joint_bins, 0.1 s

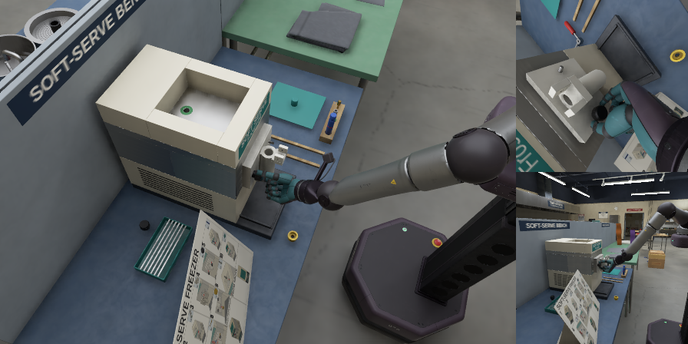R joints -59 83 -30 76 -90 21 -48, 657 283 255, 100 8 -1, 2 -33 -94, 22, tips 16 21 124, 15 71 125, 6 45 71, -10 42 62, -21 41 56. Torso joints 900. Base. Camera 443 847 1188, 20 -51 -83, -90 -43 4

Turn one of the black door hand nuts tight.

128 128 128 128 128 128 128 45 122 131 128 133 125 128 128 128 128 128 128 128 128 128 128 128 128 128 128
